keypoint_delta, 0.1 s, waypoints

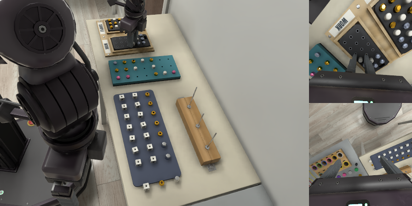R -77 435 172, 0 100 0, 9 0 100, 110. L -7 659 772, 0 100 0, 48 0 88, 20. Base. Camera 693, 10 80 59, 99 -12 0

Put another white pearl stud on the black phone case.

R500500500 L500501500502500504498500496 B500500500
